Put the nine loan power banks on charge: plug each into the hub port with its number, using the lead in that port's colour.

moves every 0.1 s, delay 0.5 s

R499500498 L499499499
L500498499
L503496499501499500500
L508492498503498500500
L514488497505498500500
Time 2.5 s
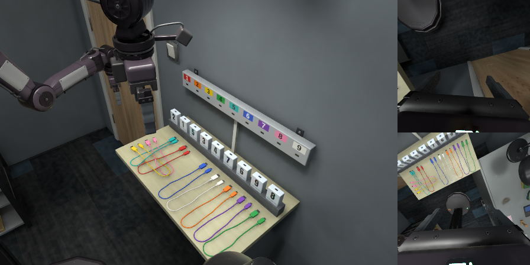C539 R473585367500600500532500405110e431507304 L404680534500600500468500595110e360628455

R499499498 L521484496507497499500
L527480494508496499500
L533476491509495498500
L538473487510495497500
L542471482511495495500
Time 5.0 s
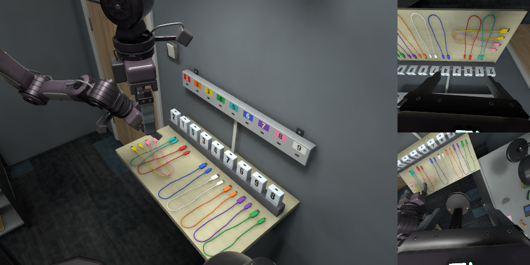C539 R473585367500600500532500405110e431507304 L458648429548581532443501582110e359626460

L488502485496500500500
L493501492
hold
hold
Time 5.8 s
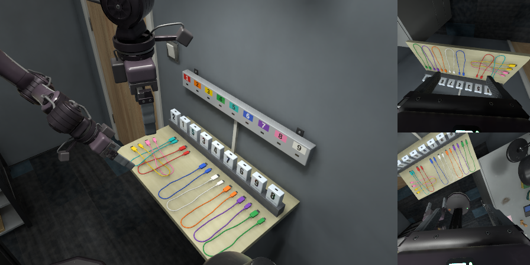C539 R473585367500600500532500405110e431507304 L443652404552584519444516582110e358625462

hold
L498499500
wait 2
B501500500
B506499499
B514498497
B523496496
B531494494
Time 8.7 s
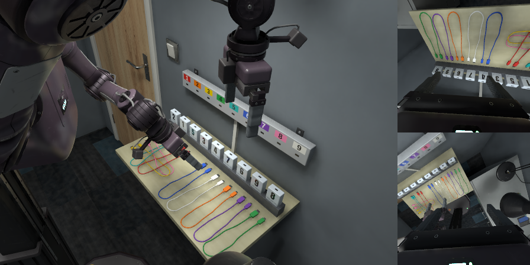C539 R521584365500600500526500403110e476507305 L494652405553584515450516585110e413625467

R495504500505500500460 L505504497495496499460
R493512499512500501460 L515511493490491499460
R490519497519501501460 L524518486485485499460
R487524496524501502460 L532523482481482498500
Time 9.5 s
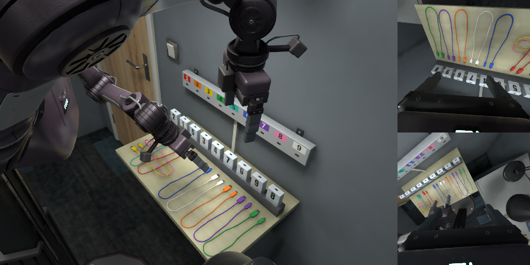C539 R519589365499599516525516404090e477515291 L501657402552585510439528574094e414627462

R483545484517501498500 L536537505514511512460
R488550476500501494500 L532533508517514513500
R493549474486501492500 L524525508515513511500
R496542475479501492500 L516518507510510508466
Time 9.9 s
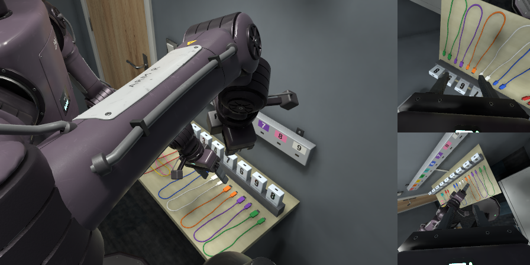C539 R513602362496583556523555420036e468542263 L518671396546588507425535557070e421631447

R497530480480501493500 L508509504505506505500
R498520486485500495500 L502502502502502502500
R498511491491500497500
hold
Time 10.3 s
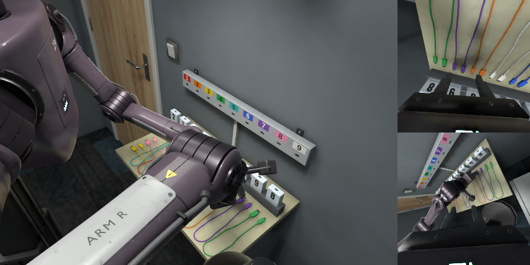C539 R508623353503579561526559423036e457557254 L532686398532592521433507574043e438624436

hold
hold
hold
hold
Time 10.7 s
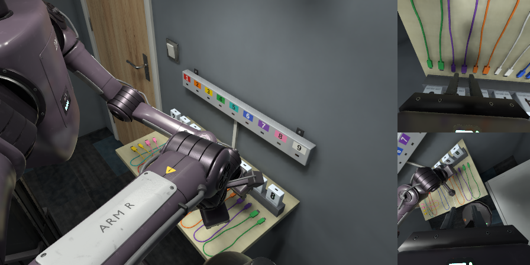C539 R508633347509590543530539413036e460556256 L535689399529593523437500577023e442621433

hold
R497499502 L499499502
R497499502
hold
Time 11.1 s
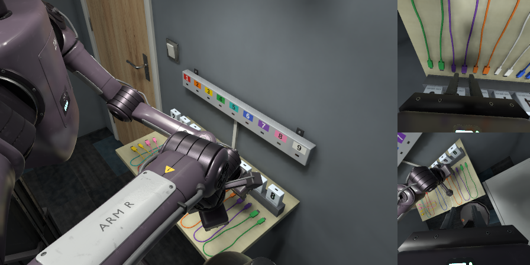C539 R508634346510590542529537412036e461556256 L535688398529593523437500577023e443621433

hold
L499505502501500499505
L500511503
L501515503500501499500
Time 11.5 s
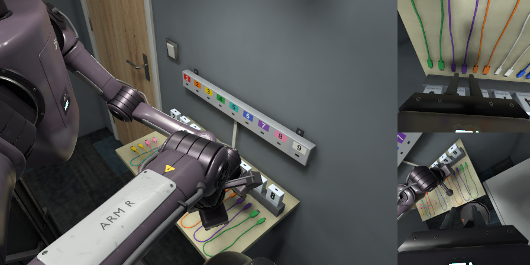C539 R507634346510590542529537412036e461556256 L535688399529593523437500577023e443621433

L502517503500501499500
L502516504
L501511503
L499505502
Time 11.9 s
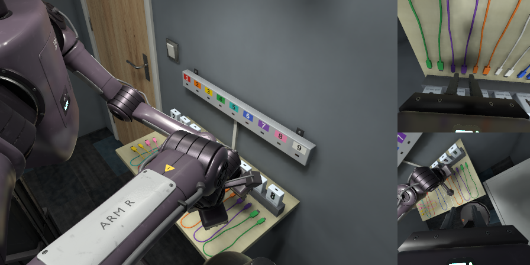C539 R507634346510590542529537412036e461556256 L535691399530592524437500577023e443621433

hold
hold
L498499501500500500472
hold
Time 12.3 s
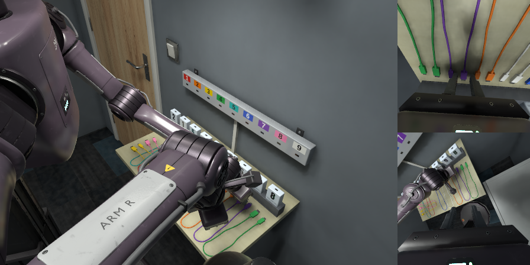C539 R507634346510590542529537412036e461556256 L537698401530592524437500578028e445620431

hold
hold
hold
hold
hold
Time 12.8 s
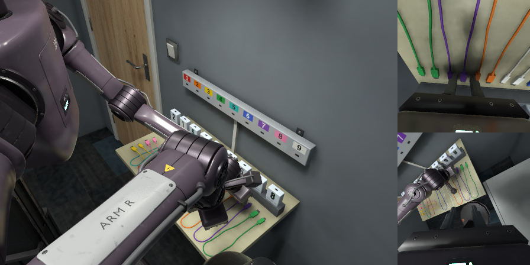C539 R507634346510590542529537412036e461556256 L536698401530592524437500578028e445620430

hold
L499489501
L499478501500500499500
L502467502499499495500
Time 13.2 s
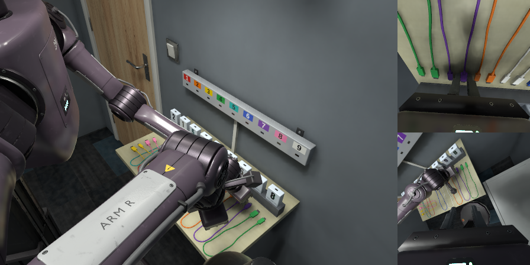C539 R507634346510590542529537412036e461556256 L537698401530592524437500578015e445620430

L506458502498498491500
L511450502496497486500
R498499501500500499496 L515445503495496483500e500497523
R499501503502497495500 L514443503496496483500e503494523
R499504505504494490500 L512442502496496484500e505492519
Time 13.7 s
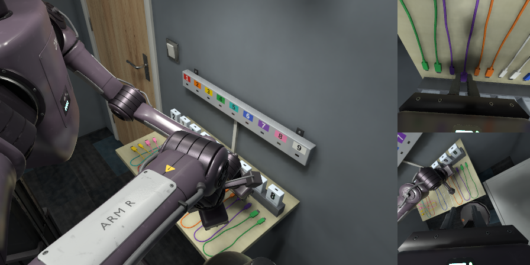C539 R507634346510590542529537412036e461556256 L537690401534591524437503578015e443621434

R498506507506491484500 L509442502496495486500
R498508509507489477500 L505441503496494488500
R498510512508487471500 L501442504496493491500
R497511513508486468500e470511491 L498443504497493492500
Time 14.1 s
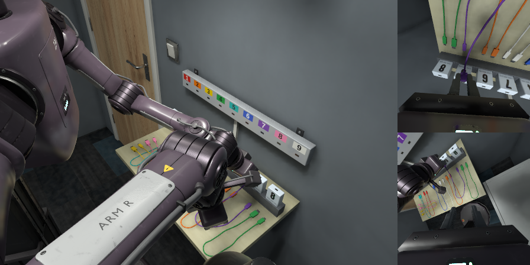C539 R507634346511590542531537412036e460556256 L543670401550584521436520574015e441621442

R497510512507488467500e481503495 L496447504498493494500
R498509511506490467500e499499500 L496450505498492495500
R499508511504491467500 L497453504498493496500
R499508510503493468500 L497456503498495496500
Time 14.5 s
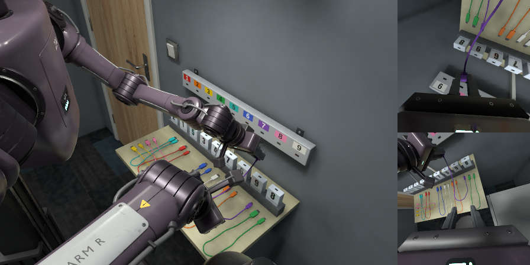C539 R507637350528580553553533422032e451562252 L546644402564574520436537567015e443618450

R497508509502494468500e544519518 L497460502498496497500
R496508510502495466500e547534525 L497464502
R495508510502497465500 L497465500500499499500
R495507510501499464500 L495466494500500498500
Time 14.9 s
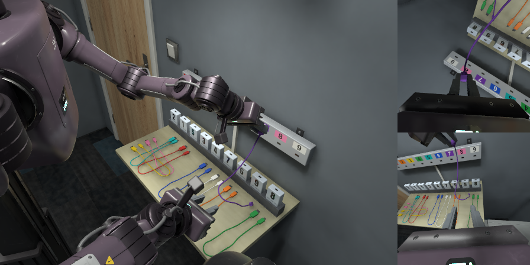C539 R507642356553551568578503437032e446564250 L545619404568568526432546557015e449612451

R495507511499501462500e514560534 L493465490499500497500
R495509510494504461500e494559527 L491462489498499494500
R496513507488506462500e482551521 L490459490497499490500
R498516505480507465500e479537513 L490458490497500487500
